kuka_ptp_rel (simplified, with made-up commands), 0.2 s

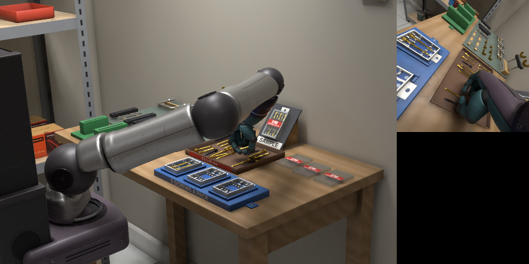R joints 49 69 82 77 -41 74 -65, 579 -7 28, -2 -13 -99, 6 99 -13, 1, tips 17 35 106, 18 59 108, 7 43 74, -10 40 66, -22 39 59. Torso joints 482. Base. Camera -537 -1192 653, 60 74 -32, 77 -64 -4

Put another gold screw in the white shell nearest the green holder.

PTP_REL {A1 0.00, A2 0.30, A3 0.15, A4 0.03, A5 -0.36, A6 0.00, A7 0.12}
GRIP(0.7)
